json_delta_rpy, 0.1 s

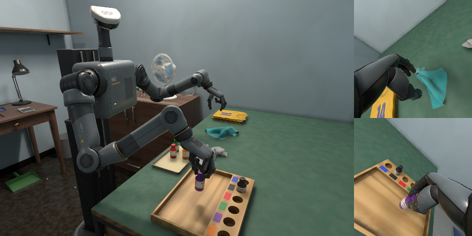R 578 -239 124, -1 -1 -100, 100 -10 -1, 12, tips 17 32 123, 25 58 124, 6 63 125, -14 43 56. L 520 417 170, 0 0 -100, -100 0 0, 50, tips 17 -13 123, 27 -80 125, 6 -80 124, -13 -40 66. Base. Camera 706 -849 536, -32 89 -33, 94 33 0

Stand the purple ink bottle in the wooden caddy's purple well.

{"right": {"position": {"x": 16.0, "y": -16.8, "z": 0.0}, "rotation": {"roll": 0.2, "pitch": 0.0, "yaw": 0.1}, "grip": 0.00}, "left": {"grip": 0.53}}
